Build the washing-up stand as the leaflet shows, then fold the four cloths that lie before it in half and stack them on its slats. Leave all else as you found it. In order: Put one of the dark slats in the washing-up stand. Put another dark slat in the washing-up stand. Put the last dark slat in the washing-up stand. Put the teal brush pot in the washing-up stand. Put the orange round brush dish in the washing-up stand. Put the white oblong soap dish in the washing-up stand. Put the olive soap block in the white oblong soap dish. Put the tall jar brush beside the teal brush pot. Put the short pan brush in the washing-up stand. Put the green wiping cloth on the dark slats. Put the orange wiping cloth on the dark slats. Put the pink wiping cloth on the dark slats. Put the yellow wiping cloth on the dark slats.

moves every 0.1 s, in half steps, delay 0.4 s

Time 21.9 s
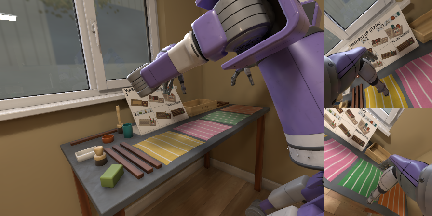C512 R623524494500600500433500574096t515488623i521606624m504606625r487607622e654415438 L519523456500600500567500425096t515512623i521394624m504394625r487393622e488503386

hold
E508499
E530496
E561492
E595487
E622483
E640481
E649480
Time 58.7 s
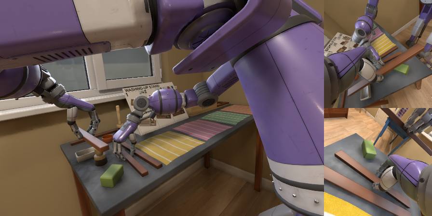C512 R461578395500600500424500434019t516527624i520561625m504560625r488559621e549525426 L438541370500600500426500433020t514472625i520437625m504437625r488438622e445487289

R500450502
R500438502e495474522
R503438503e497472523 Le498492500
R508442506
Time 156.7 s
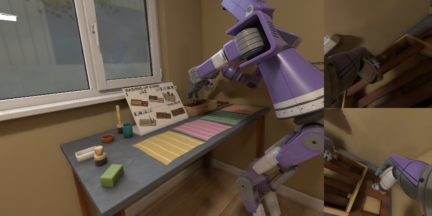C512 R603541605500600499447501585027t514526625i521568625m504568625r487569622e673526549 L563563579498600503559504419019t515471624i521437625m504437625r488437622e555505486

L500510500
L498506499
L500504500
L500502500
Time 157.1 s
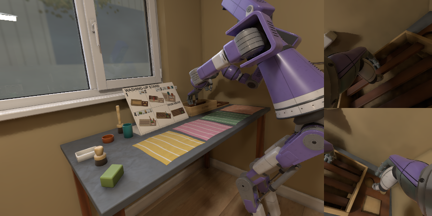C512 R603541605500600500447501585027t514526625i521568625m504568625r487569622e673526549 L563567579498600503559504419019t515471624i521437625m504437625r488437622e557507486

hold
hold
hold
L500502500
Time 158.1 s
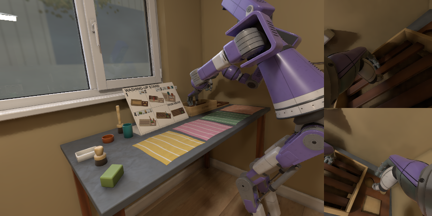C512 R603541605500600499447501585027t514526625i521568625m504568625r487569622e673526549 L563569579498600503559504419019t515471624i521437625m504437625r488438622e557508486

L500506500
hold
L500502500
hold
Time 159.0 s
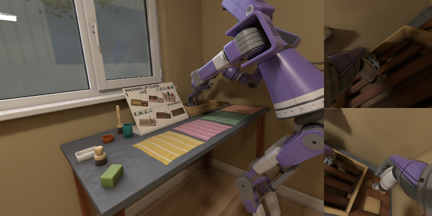C512 R603541605500600500447500585027t514526625i521568625m504568625r487569622e673526549 L563571579498600502559503419019t515471624i521437625m504437625r488438622e558508486

Lt500501500i500498500m500498500r500497500
Lt500502500i500498500m500497501r500497500
Li500498500m500497501
Lm500496501
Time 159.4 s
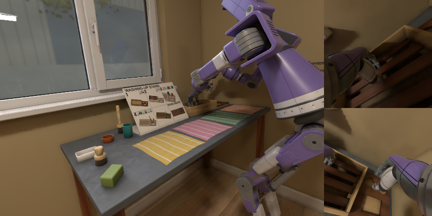C512 R603541605500600499447501585027t514526625i521568625m504568625r487569622e673526549 L563571579498600502559503419022t515473624i521436625m504437625r488437622e558508486

hold
Lm500496501
L500500500m500495501
L500498500
hold
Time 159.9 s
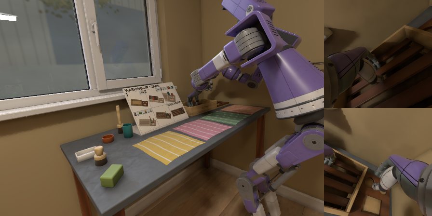C512 R603541604500600500447500585027t514526625i521568625m504568625r487569622e673526549 L563571579498600502559503419026t515475624i521433625m504435625r488434622e558508486

Lt500499500
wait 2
L499494502
L499486502
L500470500i500499500r500499500e488482503
L501456498499498497500m500501500r500497500e484474506
L501440498497496496500
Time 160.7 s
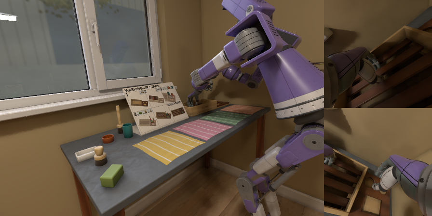C512 R603541605500600500447500585027t514526625i521568625m504568625r487569622e673526549 L563570578498600502559503419026t515474624i521433625m504433625r488434622e558508486

L504432495497496496500r500499500
L507434481496496498500
L512446461498496499500
L515460445498496499500
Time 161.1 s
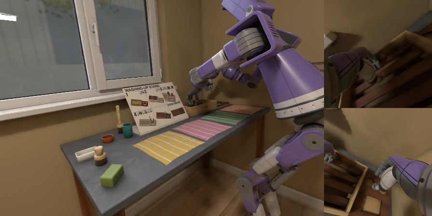C512 R603541605500600499447501585027t514526625i521568625m504568625r487569622e673526549 L563564579498600502559503420028t515474624i521432625m504431626r488433622e556505486

L517470433498496499500
L519472427498496499500e459494465
L519474427498496499500e464492469
L519472427498496499500
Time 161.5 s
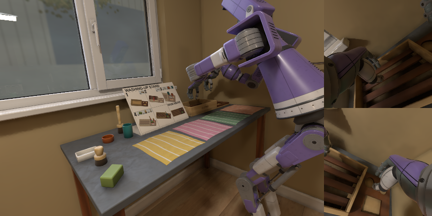C512 R603541605500600499447501585027t514526625i521568625m504568625r487569622e673526549 L565551574500600501562501421027t515474624i521432625m504432626r488432622e550500484

L518474429498496499500
L511476430497496501500
L500480431497496501500
L481488433
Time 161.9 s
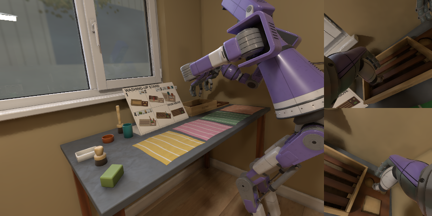C512 R603541605500600499447500585027t514526625i521568625m504568625r487569622e673526549 L569544559500600501564501423027t515474624i521432625m504432626r488432622e542499477

L464494436e459492443
L454498438
L450498437
L450498437
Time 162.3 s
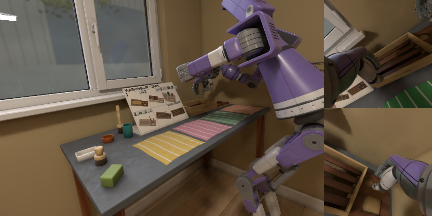C512 R603541605500600499447500585027t514526625i521568625m504568625r487569622e673526549 L571539544499600501566501425027t515474624i521432625m504432626r488432622e536500470

L450498437
L451498439e472488420
L451498439e475482417
L452496437
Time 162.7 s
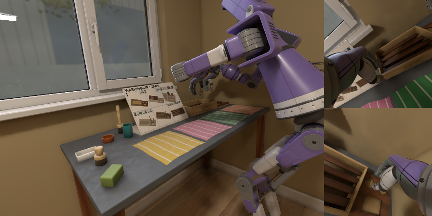C512 R603541605500600499447501585027t514526625i521568625m504568625r487569622e673526549 L561538530500600500567501425027t515474624i521432625m504432626r488432622e527499456

L452496437
L451496439
L451498439
L459498447
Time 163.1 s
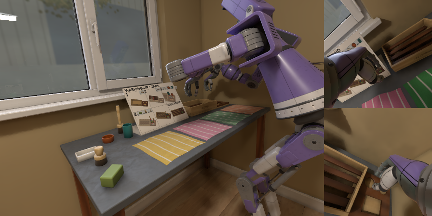C512 R603541605500600499447501585027t514526625i521568625m504568625r487569622e673526549 L551537517500600500566500425027t515474624i521432625m504432626r488432622e521496438

L468498460
L477498474
L487500485
L494500493
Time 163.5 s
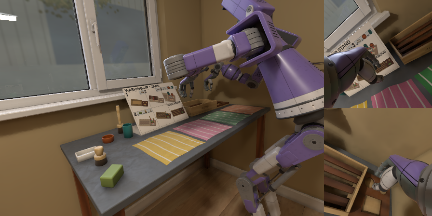C512 R603541605500600499447501585027t514526625i521568625m504568625r487569622e673526549 L540536503500600500566500425027t515474624i521432625m504432626r488432622e519493419

hold
hold
hold
R501502494
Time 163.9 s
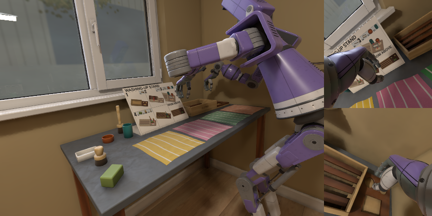C512 R603541605500600499447501585027t514526625i521568625m504568625r487569622e673526549 L535536497500600500566500425027t515474624i521432625m504432626r488432622e520491409

R502502487
R503504475500498500500
R504506464500494500500
R504510449500492500500e527512486
R505512438500492500500
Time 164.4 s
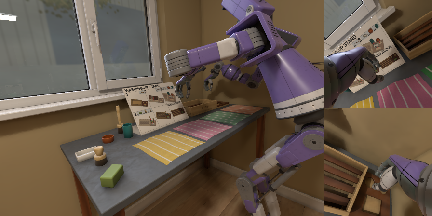C512 R603541604500600499447501585027t514526625i521568625m504568625r487569622e673526549 L535536497500600500566500425027t515474624i521432625m504432626r488432622e520491409

R505514434500492500500
R504512431500492500500
R506512432498492499500
R505514434498492499500
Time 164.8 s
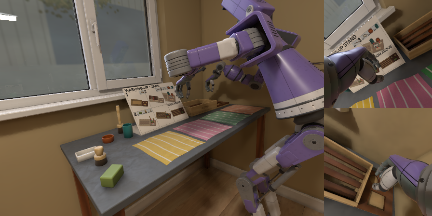C512 R603543595500600500444500583027t514526625i521568625m504568625r487569622e677528546 L535536497500600500566500425027t515474624i521432625m504432626r488432622e520491409

R506514432500492500500
R505512434500492500500
R504510444498492499500
R503510457498494499500
